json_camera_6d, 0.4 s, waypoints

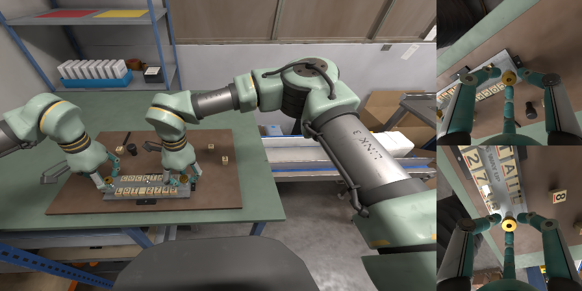R -108 101 540, 0 71 71, 69 -51 51, 33, tips 0 -24 146, 22 12 147, -21 12 147. L -345 105 532, 0 71 71, -100 1 -1, 33, tips 0 24 147, 22 -13 147, -21 -12 146. Base. Head -3 45. Camera 1426, 0 -71 -71
{"right": {"position": [-0.108, 0.101, 0.540], "rotation": [-0.721, -0.491, 0.489, 0.693, -0.510, 0.509], "gripper": 0.033, "thumb": [0.000, -0.024, 0.146], "index": [0.022, 0.012, 0.147], "middle": [-0.021, 0.012, 0.147]}, "left": {"position": [-0.345, 0.105, 0.532], "rotation": [0.008, 0.709, -0.705, -1.000, 0.006, -0.006], "gripper": 0.033, "thumb": [0.000, 0.024, 0.147], "index": [0.022, -0.013, 0.147], "middle": [-0.021, -0.012, 0.146]}, "base": [0.000, 0.000, 0.000], "head": [-0.060, 0.782]}

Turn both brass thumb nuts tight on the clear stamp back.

{"right": {"position": [-0.108, 0.101, 0.540], "rotation": [-1.000, -0.019, 0.019, 0.027, -0.709, 0.705], "gripper": 0.022, "thumb": [0.000, -0.019, 0.146], "index": [0.016, 0.009, 0.147], "middle": [-0.016, 0.008, 0.147]}, "left": {"position": [-0.344, 0.105, 0.532], "rotation": [0.704, 0.504, -0.501, -0.711, 0.499, -0.497], "gripper": 0.011, "thumb": [0.000, 0.016, 0.147], "index": [0.016, -0.009, 0.147], "middle": [-0.016, -0.010, 0.147]}, "base": [0.000, 0.000, 0.000], "head": [-0.059, 0.782]}
